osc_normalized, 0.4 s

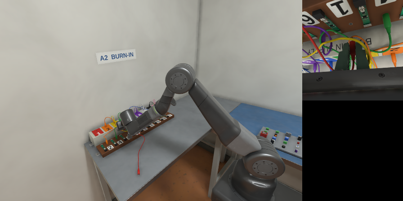R 739 228 886, 68 -17 -72, 25 97 1, 10. Base. Camera 4 563 1406, 72 -57 -39, -64 -76 -7

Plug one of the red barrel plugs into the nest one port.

[0.002, 0.003, -0.078, -0.020, -0.005, -0.001, 1.00, 0.000, 0.000, 0.000]
